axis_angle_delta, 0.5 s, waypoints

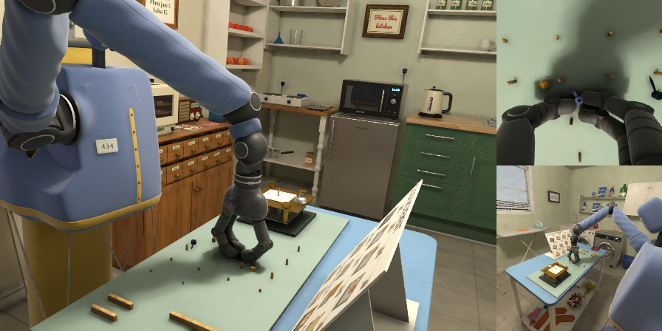R 670 -65 14, -1 0 -100, -100 -1 1, 4, tips 0 -15 159, 15 13 161, -15 9 159. Base. Camera 1141 -782 472, -53 81 -26, 82 57 8

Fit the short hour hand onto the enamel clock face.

position: -2.6 12.4 7.6; rotation: -0.01 0.00 -1.00 10.4; gripper: 0.0; thumb: 0.0 0.3 -0.2; index: 0.0 -0.3 -0.1; middle: 0.0 0.1 0.0
base: 0.0 0.0 0.0
